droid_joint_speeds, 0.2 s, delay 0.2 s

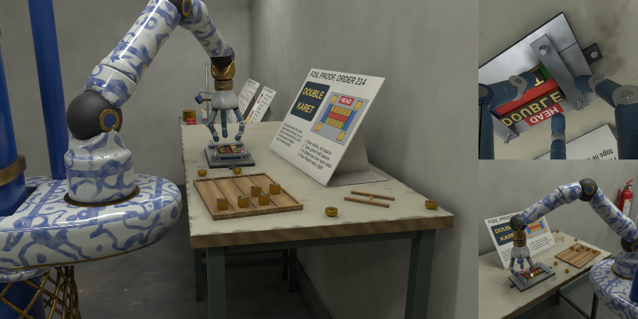R joints -43 39 17 82 -13 58 32, 382 438 62, 2 3 -100, 87 50 3, 53, tips 0 -36 147, 25 15 147, -33 19 147. Torso joints 507. Base. Camera 236 -938 359, 13 96 -26, 99 -14 -2

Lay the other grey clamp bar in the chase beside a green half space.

[0.01, -0.06, -0.02, 0.12, -0.03, -0.09, 0.02, 0.71, 0.000, 0.019, 0.000, 0.015, 0.007, 0.004, 0.009, -0.005, 0.002, 0.000, 0.000, 0.000, 0.00]
